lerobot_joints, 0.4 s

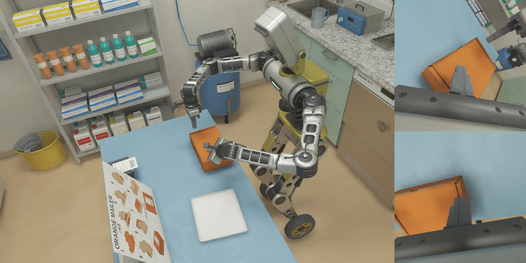R joints 84 28 -77 84 86 -93 -125, 510 -105 114, 3 11 -99, -2 -99 -11, 0. L joints 78 55 -86 100 -61 39 -16, 499 99 121, 24 -79 -56, -73 -53 43, 0. Torso joints 399. Base. Camera 757 1111 1165, -16 -73 -66, -95 30 -11
{"right_j1.pos": 83.8, "right_j2.pos": 28.4, "right_j3.pos": -77.3, "right_j4.pos": 83.7, "right_j5.pos": 85.6, "right_j6.pos": -92.8, "right_j7.pos": -124.6, "right_grip.pos": 0, "left_j1.pos": 77.6, "left_j2.pos": 54.9, "left_j3.pos": -85.8, "left_j4.pos": 100.4, "left_j5.pos": -60.8, "left_j6.pos": 38.9, "left_j7.pos": -15.6, "left_grip.pos": 0, "t1.pos": 399.3, "forward.pos": 0.0, "left.pos": 0.0, "turn_left.pos": 0.0}

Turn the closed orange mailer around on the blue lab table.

{"right_j1.pos": 85.3, "right_j2.pos": 24.9, "right_j3.pos": -78.1, "right_j4.pos": 79.5, "right_j5.pos": 85.2, "right_j6.pos": -94.8, "right_j7.pos": -125.5, "right_grip.pos": 4, "left_j1.pos": 96.2, "left_j2.pos": 52.4, "left_j3.pos": -99.4, "left_j4.pos": 106.7, "left_j5.pos": -74.9, "left_j6.pos": 50.6, "left_j7.pos": 37.2, "left_grip.pos": 0, "t1.pos": 398.8, "forward.pos": 0.2, "left.pos": 0.0, "turn_left.pos": 0.0}
